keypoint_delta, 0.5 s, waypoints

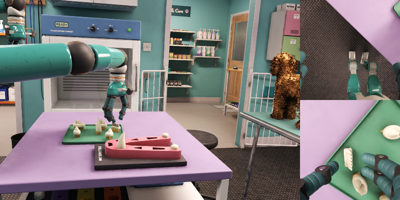R -124 265 1016, -1 100 0, -61 -1 -79, 33, tips 0 -26 145, 12 25 146, -12 25 147. L -536 65 1074, 0 100 0, 78 0 -62, 126, tips 0 75 145, 12 -74 147, -12 -74 147. Camera 332, 1 18 98, 100 -4 0

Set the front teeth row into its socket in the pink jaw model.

R500510503498499499504500506t500504500i500497500m500496500 L500500500
